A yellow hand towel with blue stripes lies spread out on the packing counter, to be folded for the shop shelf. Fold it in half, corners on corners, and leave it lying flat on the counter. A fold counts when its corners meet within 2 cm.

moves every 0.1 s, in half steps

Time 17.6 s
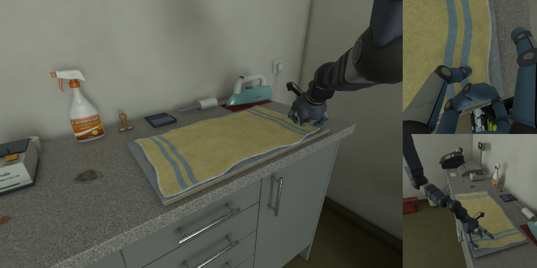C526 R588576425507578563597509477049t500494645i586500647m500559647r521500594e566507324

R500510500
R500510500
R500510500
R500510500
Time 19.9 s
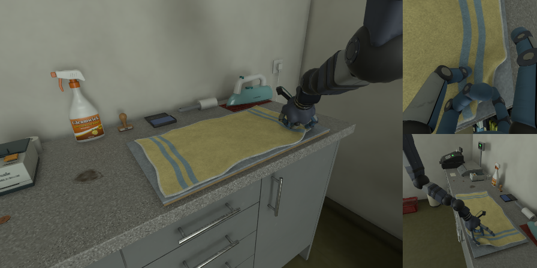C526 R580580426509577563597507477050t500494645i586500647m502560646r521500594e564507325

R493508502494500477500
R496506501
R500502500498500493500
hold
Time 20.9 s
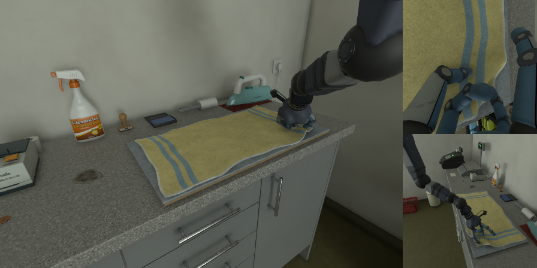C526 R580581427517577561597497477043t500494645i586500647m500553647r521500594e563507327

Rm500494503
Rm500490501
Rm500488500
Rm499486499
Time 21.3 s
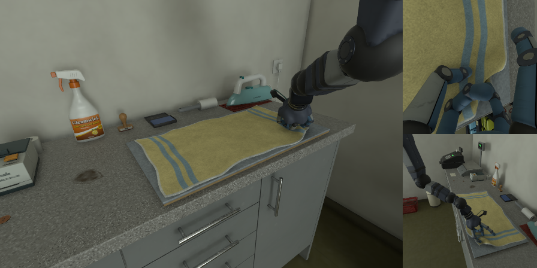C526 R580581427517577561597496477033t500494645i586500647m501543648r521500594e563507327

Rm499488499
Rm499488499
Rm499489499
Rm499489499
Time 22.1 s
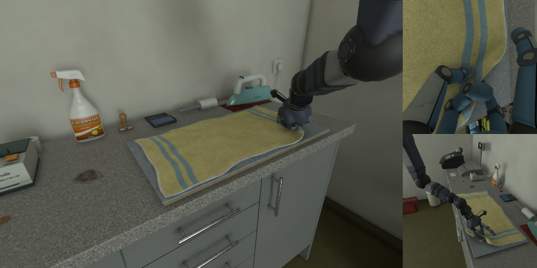C526 R580581427517577561597497477008t500494645i586500647m500518645r521500594e563507327

Rm499489497
Rm500488495
Rm500487494
Rm500488494
Rm500488494
Rm500487493
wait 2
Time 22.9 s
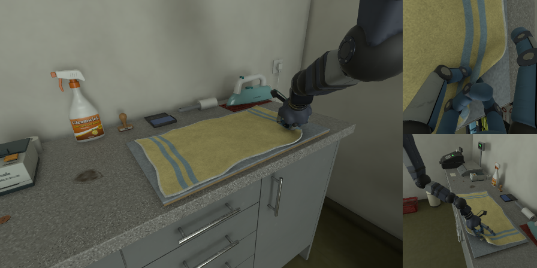C526 R580581427517577561597497477002t500493645i586500647m500511644r521500594e563507327

Rm500487493
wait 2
R496492501500498500500m500487492
R491480501501494503500
R486464504504490501500m500487492
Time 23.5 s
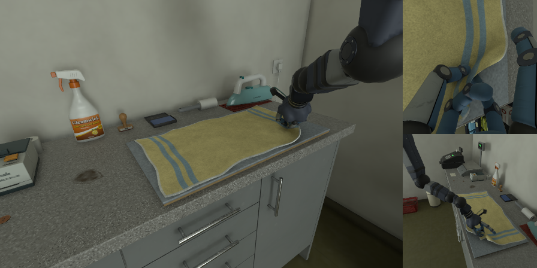C526 R578578427515577562598498480001t500491647i586500647m501507643r521500595e563507326

R482452503506488502500
R465444498508484502500m499488493
R450444486510480503500
R433448481508478502500m500488493
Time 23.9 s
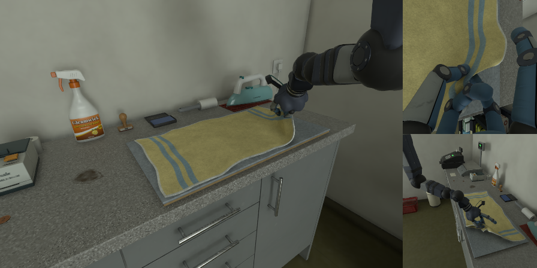C526 R570566425505574567600500493000t500490647i586500647m500506642r521500594e562508318

R422454480506478502500
R415460490506478502500
R414468501506478500500
R417474518506478500500
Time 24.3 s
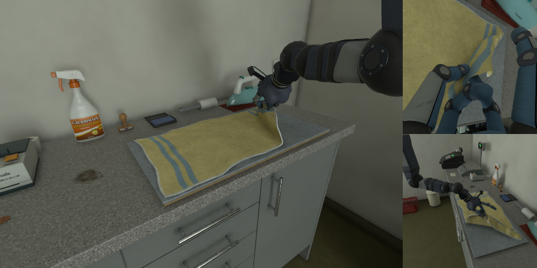C526 R551558424494571570600500509000t500489647i586500647m500505642r521500594e561508313

R420478529506480502500
R425484539506482502500
R429490539504484501500
R431498533504486501500
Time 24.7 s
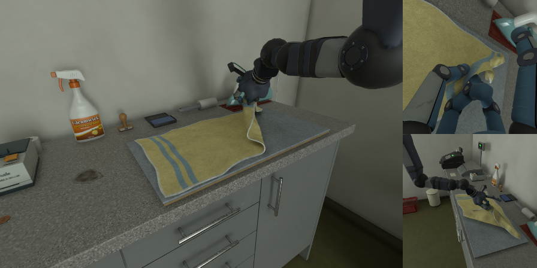C526 R535555432485568571598500521000t500489648i586500647m500505642r521500594e559508321

R433504525502486501500
R436510516500486500500
R438512510499486502500
R441516502499488502500
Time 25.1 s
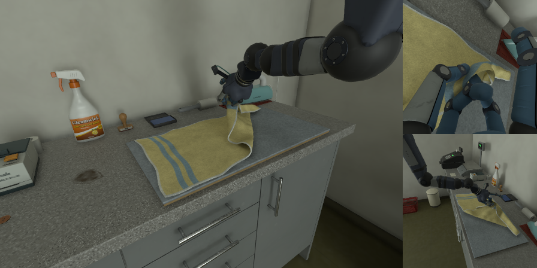C526 R521557435477568570595500531000t500489648i586500647m500505642r521500594e556506327

R448516500500488500500
R451518497498488499500
R451518495498490499500
R452520491498490499500
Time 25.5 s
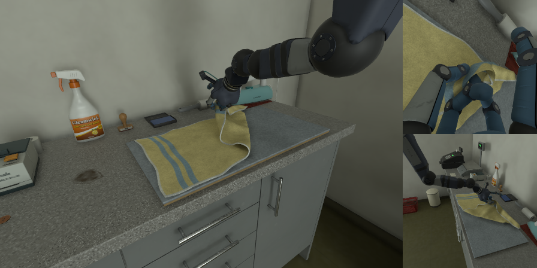C526 R510561434472569567592500538000t500489648i586500647m500505642r521500594e553505331

R455520488498490499500
R456518486498490499500
R457520483498490499500
R458518479498490499500m500490493
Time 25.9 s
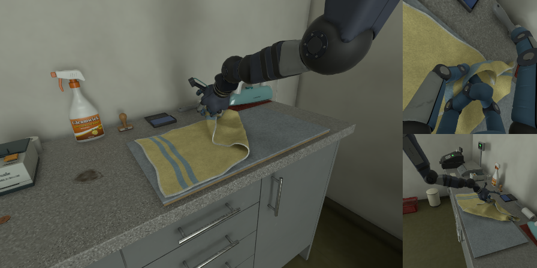C526 R502565431469570564590500544000t500489648i586500647m500505642r521500594e550504333

R461516477496490499500
R462512475498488499500
R462510474498488499500
R464510468498490499500
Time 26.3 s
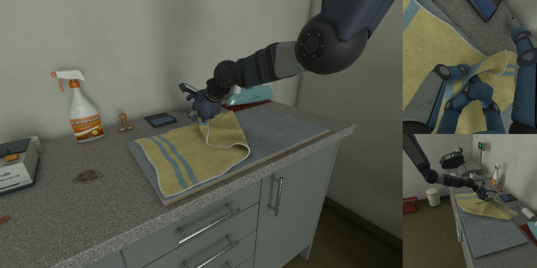C526 R492568425464571560586500552000t500489648i586500647m500505642r521500594e548504333

R463508463498490499500
R466506460498488499500
R468504461498488499500
R471504458498490499500
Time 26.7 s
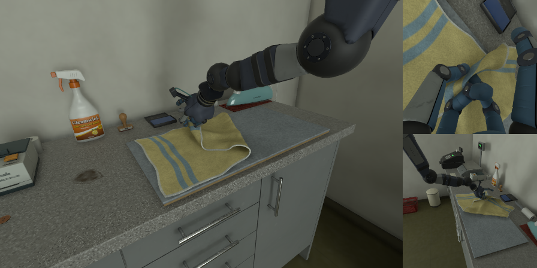C526 R485569417459572556581500559000t500489648i586500647m500505642r521500594e548505330

R475504452498490499500
R478502449498488499500
R478500449498488499500
R481500448498488499500
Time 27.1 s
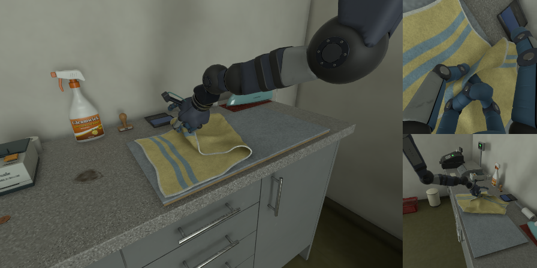C526 R480569406455573552576500565000t500489648i586500647m500505642r521500594e549506324

R484502445498488499500
R488502444499488497500
R490502445499490497500
R493500450498490499500
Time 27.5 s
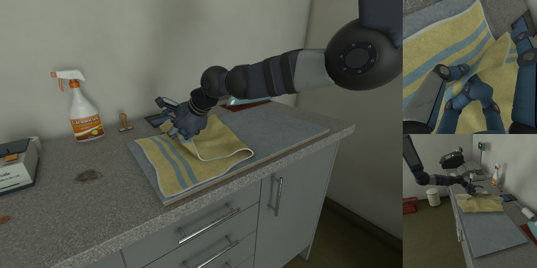C526 R477570393453574547571500571000t500489648i586500647m500505642r521500594e553507319

R495502455498490499500
R498502466498492499500
R497500476
R498500487498498499500
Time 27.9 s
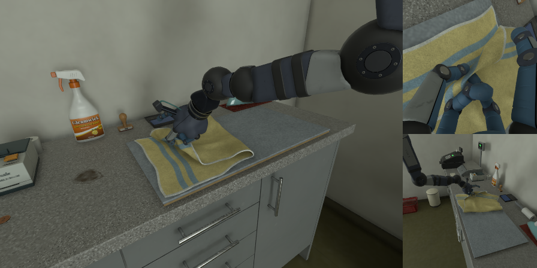C526 R477570387451575544567500574000t500489648i586500647m500505642r521500594e556508315

R499500496
hold
hold
hold
R499500489500498500500
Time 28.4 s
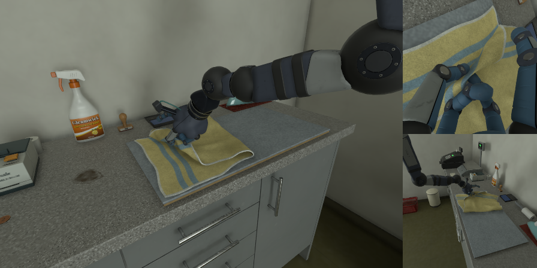C526 R476570386451575544567501574000t500489648i586500647m500505642r521500594e556508315

R499500477501496498500
R502502465501494498500
R503502463501492498500
R505504464498492499500
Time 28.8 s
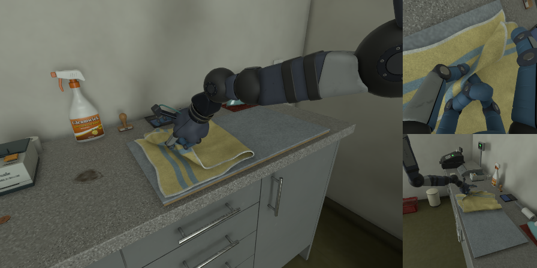C526 R477570379450576541563499578000t500489648i586500647m500504642r521500594e559508312

R502502467498494499500
R504502474499496497500
R502502482
R501502490500498500500
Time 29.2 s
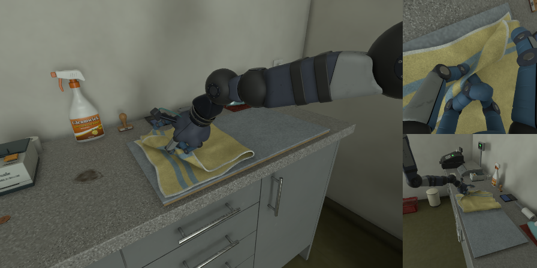C526 R477571374449577540561500579000t500489648i586500647m500504642r521500594e561508310

hold
hold
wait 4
R504498493
R507496485498498499500
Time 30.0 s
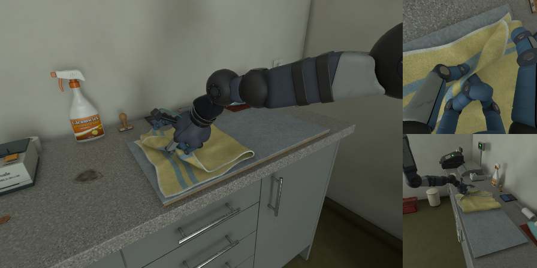C526 R478571373449576539561500580000t500489648i586500647m500504642r521500594e562508309

R508498480
R507496483500496500500
R507498483
R505498489
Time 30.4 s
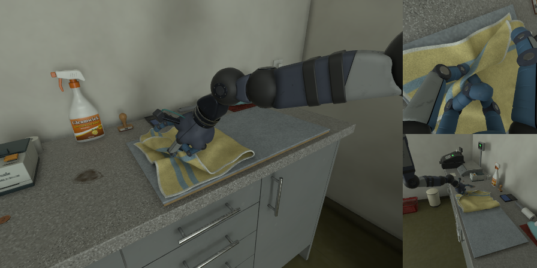C526 R479570370448577538559500581000t500489648i586500647m500504642r521500594e565508307

R502498494
hold
hold
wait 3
R501506490499498497500
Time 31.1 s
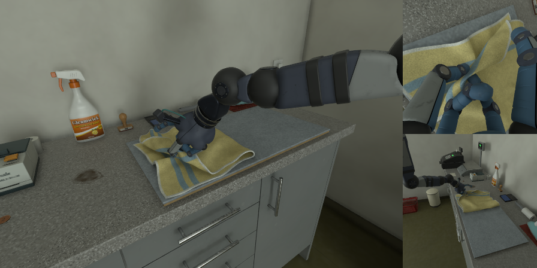C526 R480570369448577538559500581000t500489648i586500647m500504642r521500594e565508307

R502514482499496497500
R503518478497494497500
R504518480
R502520486499496497500
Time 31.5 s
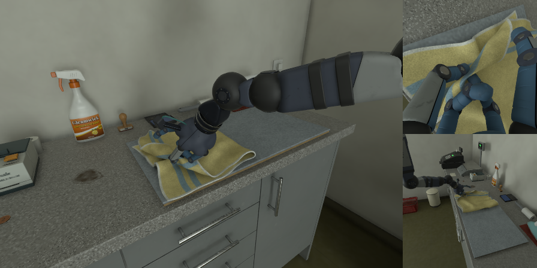C526 R480573365449578535556500583000t500489648i586500647m500504642r521500594e566508306

R502522488497496495500
R498518493
R500516494
hold
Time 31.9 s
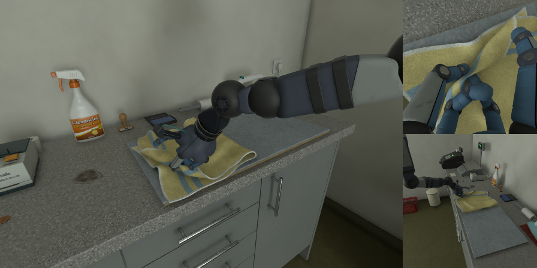C526 R480578363450580533555500584000t500489648i586500647m500504642r521500594e566508307

hold
hold
hold
R502492507500502500500
R503482516501504503500
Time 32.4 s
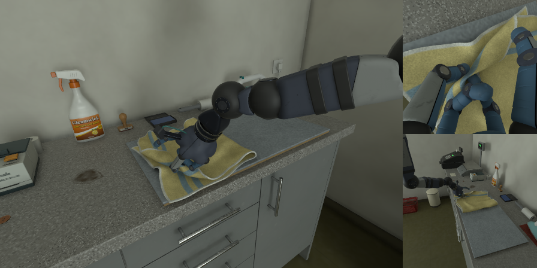C526 R481577363450580533555500583000t500489648i586500647m500504642r521500594e566508307

R507472525503506503500
R509466530503510505500
R509460532505510506500
R511458531505510506500
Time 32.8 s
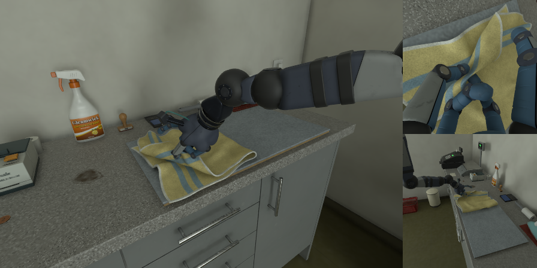C526 R482571368449578537559500580000t500489648i586500647m500504642r521500594e567508306

R513456525505508506500
R515458519505508506500
R518464503
R518472489
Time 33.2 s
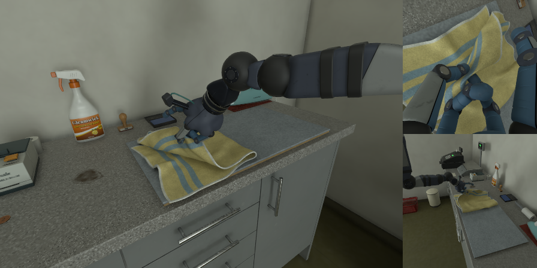C526 R486561373449574543564500577000t500489648i586500647m500504642r521500594e569508304

R516482482502498501500
R512490483
R505496489
hold
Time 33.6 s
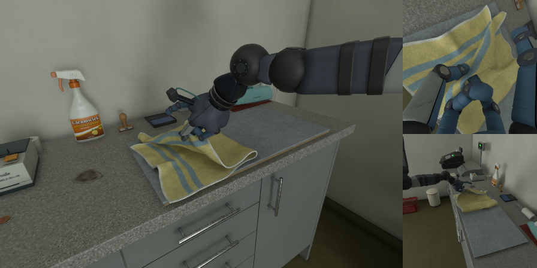C526 R488559370448574543563500577000t500489648i586500647m500504642r521500594e573507301

hold
hold
hold
hold
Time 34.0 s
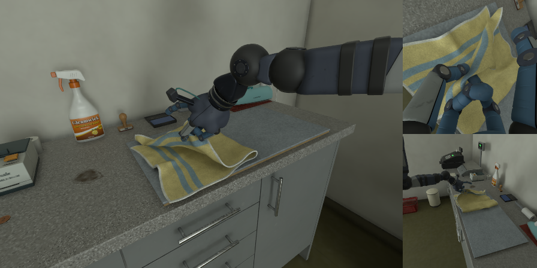C526 R488559370448574543563500577000t500489648i586500647m500504642r521500594e573507301

hold
hold
hold
hold
hold
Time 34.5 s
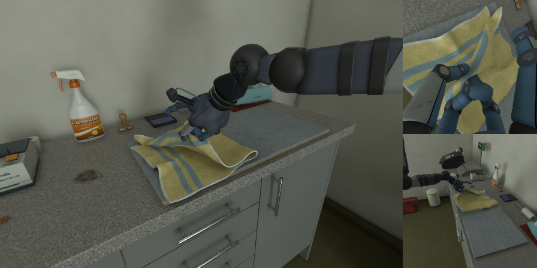C526 R488559370448574543563500577000t500489648i586500647m500504642r521500594e573507301

hold
hold
hold
R502500492498498499500
R507500485498496499500
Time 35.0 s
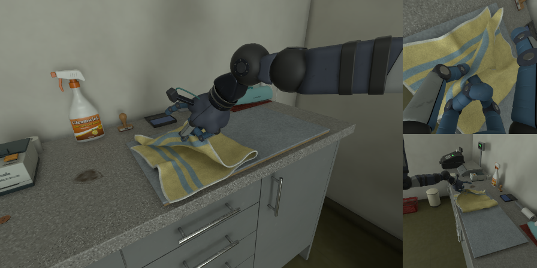C526 R488558369448574542563500578000t500489648i586500647m500504642r521500594e573507301

R508500480
R508500480498496499500
R507500483
R506500487500498500500
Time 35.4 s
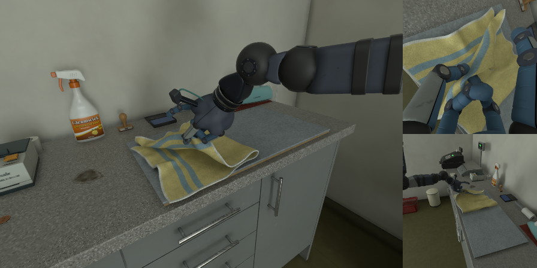C526 R490559365447575540561501579000t500489648i586500647m500504642r521500594e575506299

hold
hold
R498500499
hold
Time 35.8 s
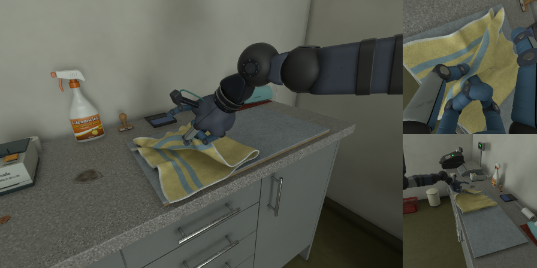C526 R490559364447575540561500579000t500489648i586500647m500504642r521500594e576506298

hold
hold
hold
hold
R497512495499498497500
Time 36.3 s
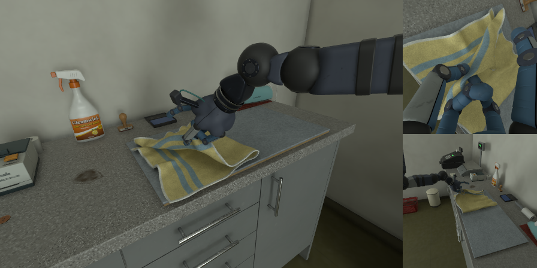C526 R490559364447575540561500580000t500489648i586500647m500504642r521500594e576506298

R493524489497494495500
R488536484497492495500
R487544481497492495500
R487548481495492494500
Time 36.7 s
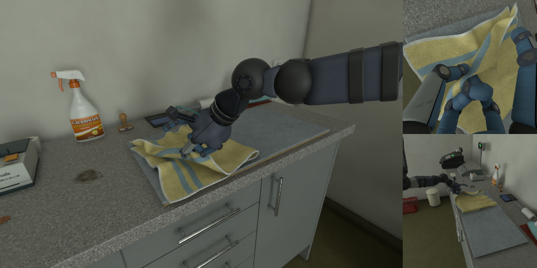C526 R488567360448578535556500583000t500489648i586500647m500504642r521500594e575507300

R486546483495494494500
R488542484497494495500
R492536487499494497500
R495528490
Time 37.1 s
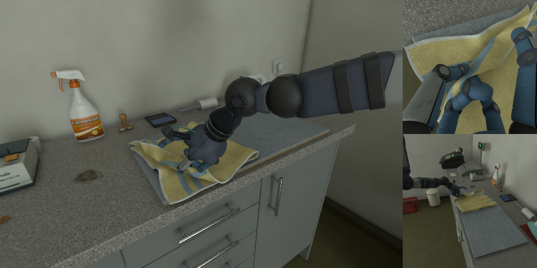C526 R485576357449580532552500585000t500489648i586500647m500504642r521500594e572507303

R498520493498498499500
R499510496
hold
hold
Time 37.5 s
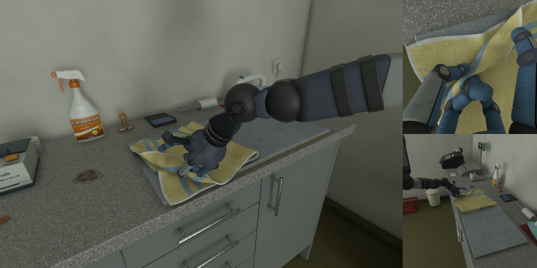C526 R485578357449580531552500585000t500488648i586500647m500504642r521500594e572507303

hold
hold
hold
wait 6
Rt500491499m500501503
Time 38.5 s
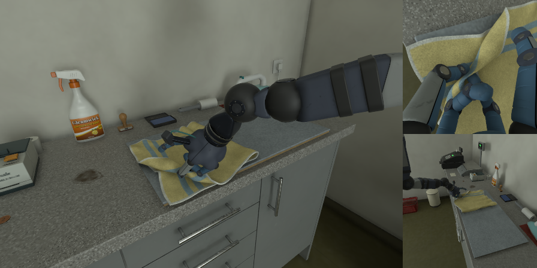C526 R485578357449580531552500585000t500488648i586500647m500504642r521500594e572507303

hold
Rt500491499
Rt500487501m500503503
Rt500485501
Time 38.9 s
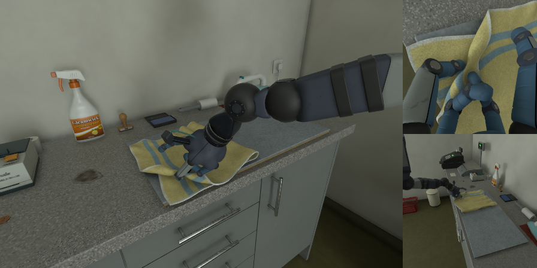C526 R485578357449580531552500585014t500476647i586500647m500506645r521500594e572507303

Rt500484501
Rt500483500
Rt500483500
Rt500482499
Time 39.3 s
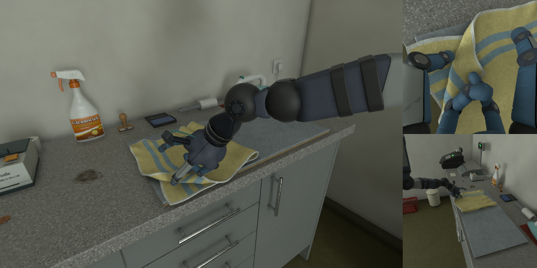C526 R485578357449580531552500585037t500455648i586500647m500508646r521500594e572507303

Rt500487499
Rt500492499
hold
R499500497
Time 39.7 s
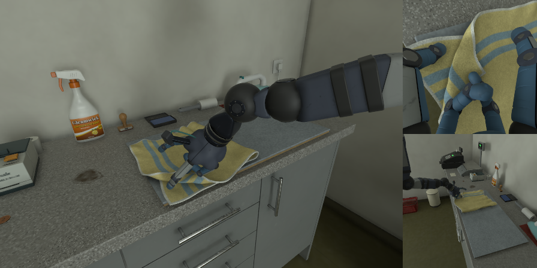C526 R485578357449580531552500585050t500442647i586500647m500508646r521500594e572507303

R497498491500496500500
R496496480500492500500
R494490465500490500500
R491480455502488501500
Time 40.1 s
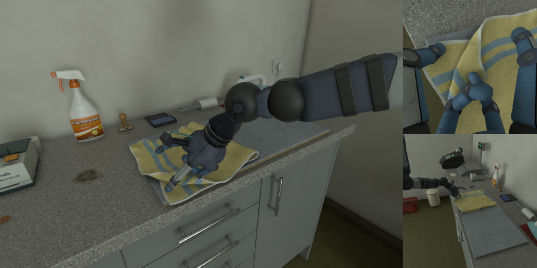C526 R484577352447580529548500588051t500441647i586500647m500508647r521500594e573507303

R492456460503488503500
R492438470503490505500
R497440489502496507500
R499454504502500507500
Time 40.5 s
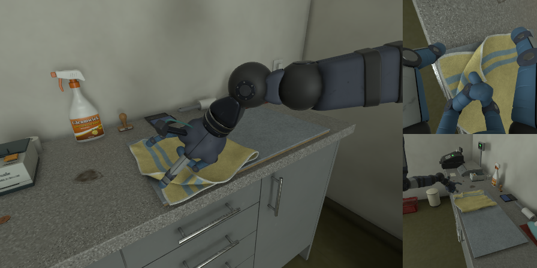C526 R483566346443578527542499591051t500441647i586500647m500508647r521500594e579506302

R502476507
hold
hold
hold
Rt500521500m500504500
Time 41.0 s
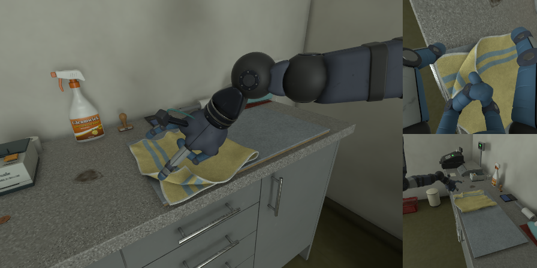C526 R483563347442577527542500591051t500441647i586500647m500508647r521500594e580506301

Rt500511504
Rt500510504
Rt500511503
Rt500516501
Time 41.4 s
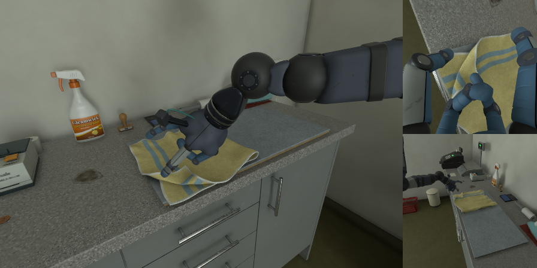C526 R483563347442577527542500591038t500457651i586500647m500511646r521500594e580506301

R500498500t500518499
Rt500519497
R500500500t500519496
hold
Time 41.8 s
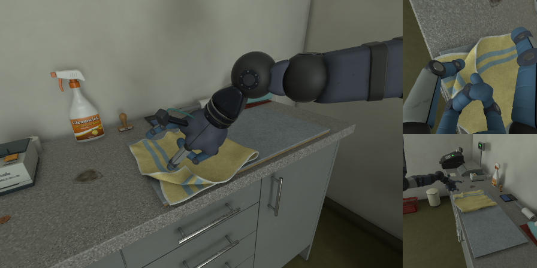C526 R483562347442577527542500591014t500481649i586500647m500512647r521500594e580506301

Rt500507498
Rt500502499
hold
R499500502500502500500
R501504517500506500500
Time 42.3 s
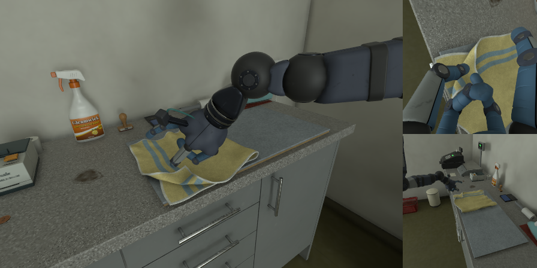C526 R483562347442577528543500590008t500488647i586500647m500512647r521500594e580506301

R506506535500512500500
R509510557500518500500
R512514575500524500500
R513518592500528500500
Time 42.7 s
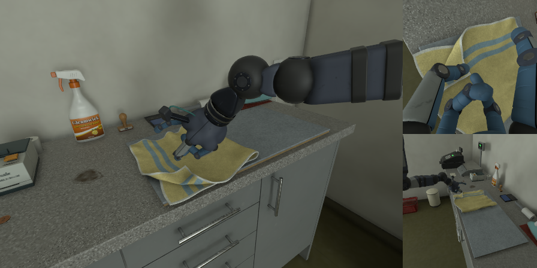C526 R485565358446577534554500584008t500488647i586500647m500512647r521500594e575507301

R514522596500528500500
R512538577499520497500
R507556546495512494500
R498554506495502494500
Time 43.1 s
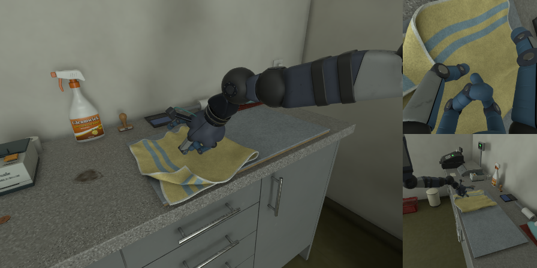C526 R487573375453578541566501575008t500488647i586500647m500512647r521500594e566508306

R491540474497494495500
R491524453499488496500
R489510448501484498500
R488502446500484500500
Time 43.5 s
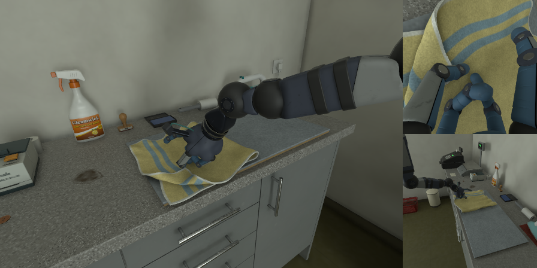C526 R485579367452580537560499580008t500488647i586500647m500512647r521500594e567508306

R488500446500484500500
R488500446498484499500
R488500446498484499500
R485500447500482500500
